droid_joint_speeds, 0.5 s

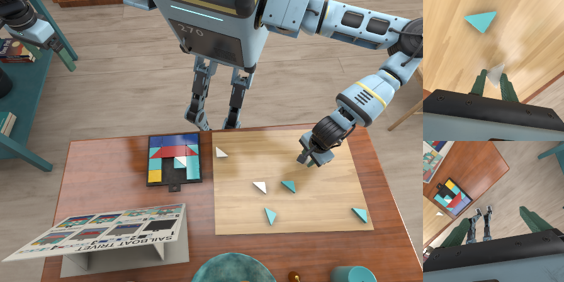R joints 137 53 -88 101 109 -107 51, 461 -294 408, 0 0 -100, 0 -100 0, 110. L joints 68 96 -79 122 74 -60 -9, 291 482 62, 0 1 -100, -64 -77 -1, 30. Torso joints 439. Camera 748 328 918, -40 -20 -89, -41 91 -2

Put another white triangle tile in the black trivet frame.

[0.00, 0.00, 0.00, 0.00, 0.00, 0.00, 0.00, 0.00, 0.08, -0.41, 0.19, 0.19, -0.13, -0.45, 1.17, 0.77, 0.000]
